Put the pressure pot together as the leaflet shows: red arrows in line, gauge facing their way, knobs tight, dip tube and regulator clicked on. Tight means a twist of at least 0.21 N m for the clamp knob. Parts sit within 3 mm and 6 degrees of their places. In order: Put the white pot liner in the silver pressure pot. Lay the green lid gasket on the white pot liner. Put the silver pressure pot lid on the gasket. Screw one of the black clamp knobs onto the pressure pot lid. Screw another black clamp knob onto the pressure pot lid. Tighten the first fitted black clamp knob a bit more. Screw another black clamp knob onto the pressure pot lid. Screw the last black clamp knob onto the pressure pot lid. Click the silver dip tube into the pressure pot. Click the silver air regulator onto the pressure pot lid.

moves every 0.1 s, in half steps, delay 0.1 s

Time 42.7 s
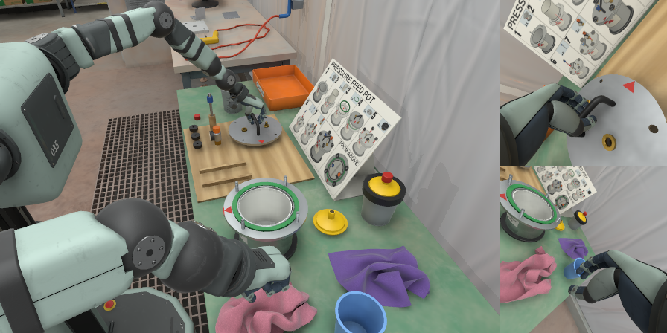C540 R500616317500600500584500555022t513522605i520556605m505556605r492534556e427549263 L501664514501600500403501475015t514472603i518445605m503445604r490441602e434565486

Li500506500
Li500507499m500505500r500505500
Lt500495500i500507500m500505500r500505500
Lt500495500i500506500m500505500r500505500
Lt500495500i500505500m500505500r500505500
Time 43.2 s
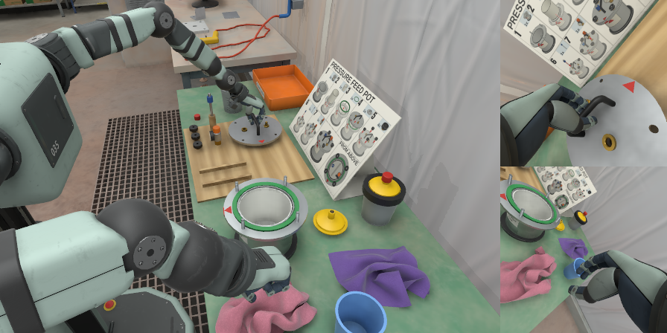C540 R500616317500600500584500555022t513522605i520556605m505556605r492534556e427549263 L501664514501600500403501475009t513472605i518451606m503450605r490449602e434565486

Lt500495500i500506500m500506500r500505500
Lt500494500i500505500m500506500r500505500
Lt500498499i500503499m500501499r500506500
Lt502483493i499511495m500503498r500502499
Lt504468482i498520489m501506495r500505498
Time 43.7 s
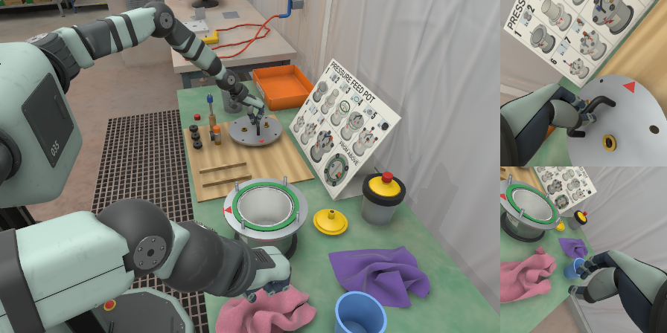C540 R500616317500600500584500555022t513522605i520556605m505556605r492534556e427549263 L501664514501600500403501475001t513469605i518454607m503456605r490455603e434565486

Lt507459472i498524485m501510494r501505497
Lt506461474
Lt506464476i498522487r501505498
L502490499t506467478
L503486498
